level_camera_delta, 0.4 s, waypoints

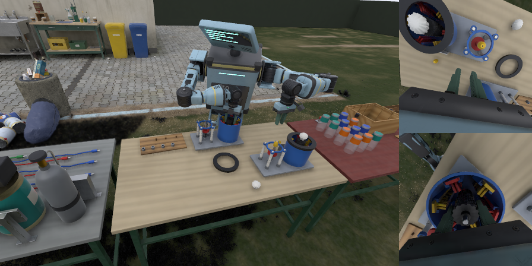R 239 681 1068, 0 100 0, 91 0 -40, 49. L 480 561 889, 0 100 0, -95 0 -33, 23. Base. Camera 833, 3 59 80, 100 -4 0

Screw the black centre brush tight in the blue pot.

R500500500500570500497 L500500501 B500500500
